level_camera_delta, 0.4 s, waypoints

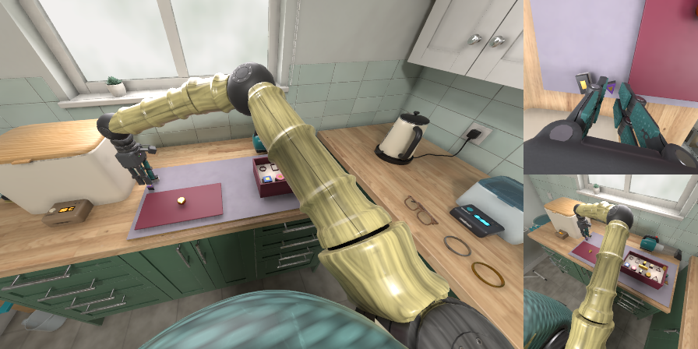R -479 503 531, 0 100 0, 6 0 -100, 22. Base. Head -20 42. Camera 582, 0 67 74, 100 0 0

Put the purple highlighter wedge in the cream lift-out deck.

R499539501499501500500 B500500500
